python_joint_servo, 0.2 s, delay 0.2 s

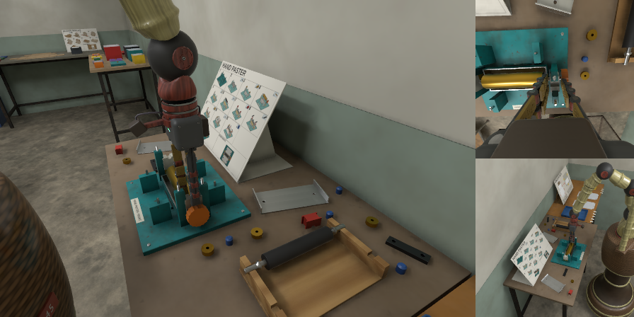R joints -31 13 39 108 -1 21 9, 407 224 92, 0 -1 -100, 39 -92 1, 28. Torso joints 269. Base. Camera 484 -253 433, 5 87 -49, 100 -7 -3
arm.servo_j([-0.539, 0.223, 0.679, 1.880, -0.016, 0.361, 0.157])
arm.gripper.move(0.028)
torso.move(0.269)
base.move(0.000, 0.000, 0.000)

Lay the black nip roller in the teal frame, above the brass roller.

arm.servo_j([-0.538, 0.167, 0.648, 1.907, -0.015, 0.423, 0.154])
arm.gripper.move(0.046)
